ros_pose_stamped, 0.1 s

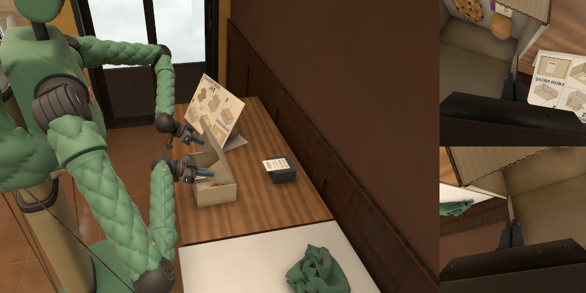R 548 -215 975, 93 -25 -29, 27 96 6, 2. L 580 2 980, 77 -7 -64, 5 100 -5, 2. Base. Camera 199 -1155 1895, 30 73 -61, 93 -37 1
right_pose: {position: {x: 0.5482, y: -0.2145, z: 0.9747}, orientation: {x: 0.127, y: 0.792, z: -0.060, w: 0.594}}
right_gripper: {position: 0.0023}
left_pose: {position: {x: 0.5805, y: 0.0015, z: 0.9804}, orientation: {x: 0.015, y: 0.904, z: -0.033, w: 0.426}}
left_gripper: {position: 0.0023}
base: {forward: 0.0000, left: 0.0000, turn_left: 0.000}

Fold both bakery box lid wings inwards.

right_pose: {position: {x: 0.5402, y: -0.2130, z: 0.9617}, orientation: {x: 0.125, y: 0.757, z: -0.062, w: 0.638}}
right_gripper: {position: 0.0000}
left_pose: {position: {x: 0.5717, y: 0.0034, z: 0.9660}, orientation: {x: 0.013, y: 0.878, z: -0.042, w: 0.476}}
left_gripper: {position: 0.0000}
